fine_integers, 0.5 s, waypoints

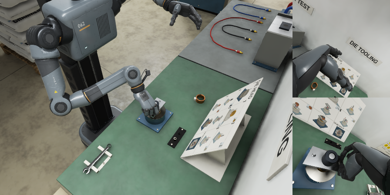R 479 -45 93, 1 0 -100, 97 -25 1, 0, tips 16 35 107, 25 59 108, 6 43 68, -13 40 61. L 467 229 445, 61 -75 -27, -78 -62 -3, 96, tips 17 13 122, 29 -106 123, 6 -107 125, -18 -107 121. Base. Camera 871 -518 918, -43 49 -76, 78 63 -3
47872,-4491,9316,24833,19162,168,0,1624,3543,10697,2503,5878,10837,560,4343,6826,-1322,4011,6058,46667,22874,44543,19397,-9657,15011,9600,1685,1265,12195,2906,-10596,12350,560,-10688,12460,-1799,-10703,12098,0,0,0

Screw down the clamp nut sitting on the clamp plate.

48038,-4472,9281,25833,17807,192,326,1651,3259,10718,2502,6117,10848,560,4344,6984,-1315,4012,6090,46793,22831,44472,19391,-9657,15000,9600,1683,1261,12196,2905,-10594,12350,560,-10686,12460,-1800,-10705,12098,12,-2,0
